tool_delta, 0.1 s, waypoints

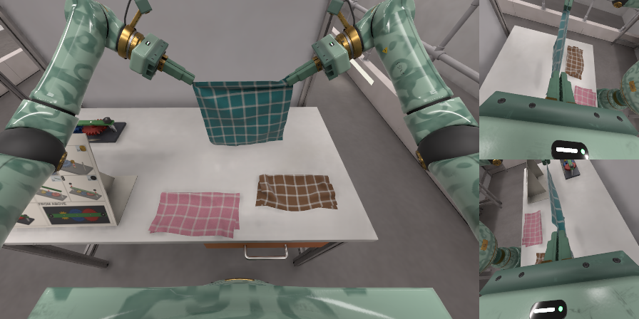R 137 234 453, -81 58 0, 1 1 100, 2. L -132 230 450, 83 56 0, -1 0 -100, 2. Base. Head 0 52. Camera 1428, 0 79 62, 100 0 0

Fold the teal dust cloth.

R500499500500501500498 L500500500501500500502 B500500500 E498500
